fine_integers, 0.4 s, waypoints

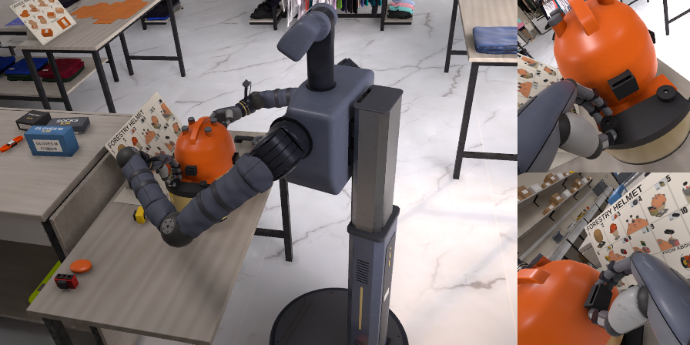R 563 -163 224, -26 95 -18, 96 27 0, 29, tips 16 24 124, 24 68 125, 8 68 125, -10 43 56, -22 42 51. L 529 137 195, -18 -19 -97, -24 96 -14, 17, tips 16 -32 123, 24 -67 125, 6 -63 124, -10 -42 57, -22 -42 51. Base. Camera -478 1104 1163, 46 -67 -58, -86 -51 -9
56328,-16333,22382,-11143,-14750,-9357,2930,1564,2369,12412,2378,6800,12548,751,6798,12505,-1048,4308,5616,-2191,4190,5061,52921,13718,19515,3403,-29079,2424,1726,1577,-3238,12340,2367,-6660,12499,557,-6267,12450,-1005,-4174,5651,-2179,-4157,5094,0,0,0

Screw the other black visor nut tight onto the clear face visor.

56377,-16331,22340,-11130,-14751,-9368,1439,1947,6685,10407,2036,4204,11551,534,4614,11497,-1070,4334,5607,-2153,4192,5056,52894,13632,19540,883,-29200,2244,2283,1605,-2898,12366,2347,-7013,12515,554,-6604,12465,-1048,-4137,5690,-2112,-4087,5125,-1,1,0
